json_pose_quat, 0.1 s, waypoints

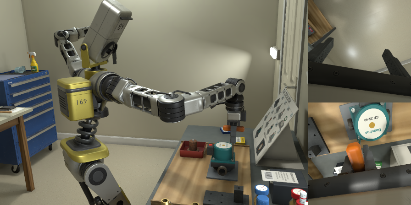R 380 -518 170, 0 0 -100, 74 68 0, 17. L 311 448 404, 0 0 -100, 0 100 0, 110. Base. Camera -445 -1285 615, 51 82 -25, 85 -53 -4
{"right": {"position": [0.380, -0.518, 0.170], "rotation": [0.001, -0.401, -0.916, 0.000], "gripper": 0.017}, "left": {"position": [0.311, 0.448, 0.404], "rotation": [0.000, -0.002, 1.000, 0.000], "gripper": 0.110}, "base": [0.000, 0.000, 0.000]}

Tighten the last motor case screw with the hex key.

{"right": {"position": [0.380, -0.518, 0.167], "rotation": [0.001, -0.373, -0.928, 0.000], "gripper": 0.000}, "left": {"rotation": [0.000, -0.004, 1.000, 0.000]}}
